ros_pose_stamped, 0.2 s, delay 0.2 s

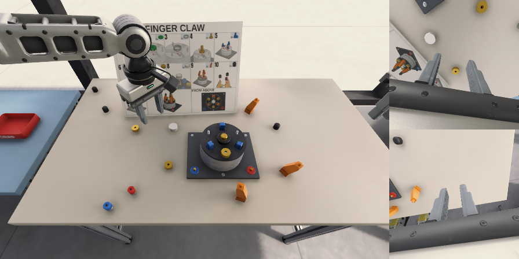R 399 -437 192, -1 0 -100, 1 -100 0, 22. L 457 118 130, 0 0 -100, -73 68 0, 47. Base. Head 0 52. Camera 115 0 490, 62 0 -78, 0 -100 0
right_pose: {position: {x: 0.3991, y: -0.4365, z: 0.1922}, orientation: {x: -1.000, y: -0.005, z: 0.003, w: 0.002}}
right_gripper: {position: 0.0220}
left_pose: {position: {x: 0.4566, y: 0.1183, z: 0.1300}, orientation: {x: -0.398, y: 0.917, z: 0.002, w: 0.000}}
left_gripper: {position: 0.0469}
base: {forward: 0.0000, left: 0.0000, turn_left: 0.000}
head: {pan: -0.001, tilt: 0.902}

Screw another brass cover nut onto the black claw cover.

right_pose: {position: {x: 0.3991, y: -0.4367, z: 0.1921}, orientation: {x: -1.000, y: -0.005, z: 0.003, w: 0.001}}
left_pose: {position: {x: 0.4799, y: 0.1646, z: 0.1146}, orientation: {x: -0.624, y: 0.782, z: 0.000, w: 0.003}}
